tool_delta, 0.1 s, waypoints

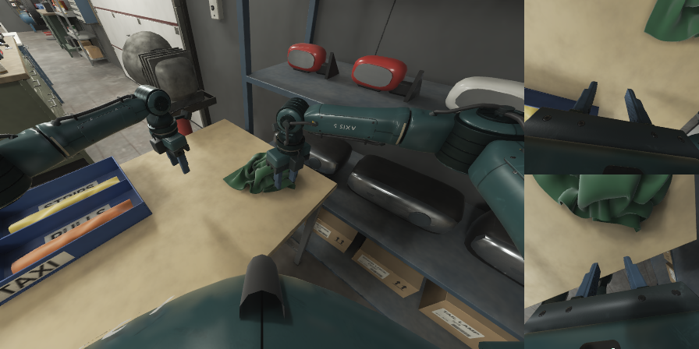R 69 410 384, 0 100 0, 84 0 54, 43. L -260 404 445, 1 100 -1, 78 -1 -63, 50. Base. Head 0 45. Camera 528, 0 71 71, 100 0 0

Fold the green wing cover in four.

R516550515500500511500 L571547529500501501500 B500500500 E500504
